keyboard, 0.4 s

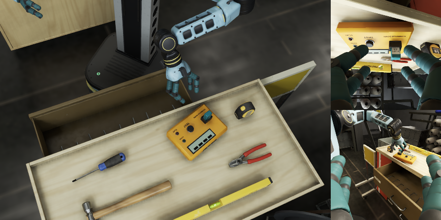R -341 968 869, 96 7 -27, -26 -7 -96, 112, tips 19 -66 131, 19 66 131, -19 66 131, -19 -66 131. L 155 1136 607, 40 80 -44, 76 -2 65, 49, tips 19 33 132, 19 -32 131, -19 -33 131, -19 33 131. Camera 2083, 6 90 43, 100 -7 0

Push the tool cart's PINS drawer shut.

L> a82 f33 w54 i7 e3 j2
